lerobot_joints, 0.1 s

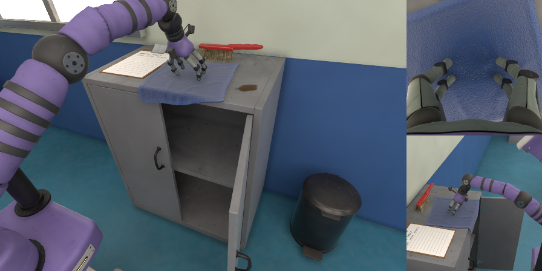R joints -82 51 -2 37 2 71 89, 172 724 927, 6 37 -93, 99 -15 0, 80, tips 18 -48 146, 18 48 147, -18 48 147, -18 -48 147. Torso joints 355. Camera 568 10 1258, -35 70 -62, 91 41 -5
{"j1.pos": -82.0, "j2.pos": 50.9, "j3.pos": -2.3, "j4.pos": 36.6, "j5.pos": 2.0, "j6.pos": 70.6, "j7.pos": 89.4, "grip.pos": 63, "thumb_x.pos": 18.4, "thumb_y.pos": -47.7, "thumb_z.pos": 146.4, "index_x.pos": 18.4, "index_y.pos": 48.0, "index_z.pos": 146.7, "middle_x.pos": -18.4, "middle_y.pos": 47.9, "middle_z.pos": 146.7, "ring_x.pos": -18.4, "ring_y.pos": -48.0, "ring_z.pos": 146.7, "t1.pos": 354.7}

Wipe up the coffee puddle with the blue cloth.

{"j1.pos": -82.0, "j2.pos": 50.7, "j3.pos": -2.3, "j4.pos": 37.9, "j5.pos": 2.0, "j6.pos": 69.4, "j7.pos": 89.4, "grip.pos": 63, "thumb_x.pos": 18.4, "thumb_y.pos": -47.9, "thumb_z.pos": 146.4, "index_x.pos": 18.4, "index_y.pos": 48.3, "index_z.pos": 146.7, "middle_x.pos": -18.4, "middle_y.pos": 48.3, "middle_z.pos": 146.7, "ring_x.pos": -18.4, "ring_y.pos": -48.3, "ring_z.pos": 146.6, "t1.pos": 354.7}
